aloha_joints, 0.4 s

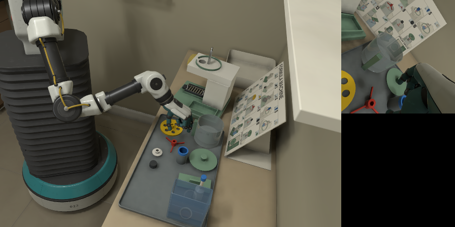R joints 9 40 106 13 -77 27, 476 -479 869, 0 -20 -98, 93 -36 7, 38, tips 15 11 124, 15 83 126, 6 43 74, -10 40 66, -22 39 60. Torso joints 318. Base. Camera 158 -1181 1633, 27 69 -67, 96 -27 11
[0.152, 0.704, 1.854, 0.236, -1.339, 0.479, 0.39, 0.015, 0.011, 0.124, 0.015, 0.083, 0.126, 0.006, 0.043, 0.074, -0.010, 0.040, 0.066, -0.022, 0.039, 0.060, 0.318, 0.000, 0.000, 0.000]

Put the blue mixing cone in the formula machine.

[0.216, 0.711, 1.710, 0.170, -1.323, 0.240, 0.40, 0.015, 0.010, 0.124, 0.015, 0.084, 0.126, 0.006, 0.043, 0.074, -0.010, 0.040, 0.067, -0.021, 0.039, 0.060, 0.318, 0.000, 0.000, 0.000]
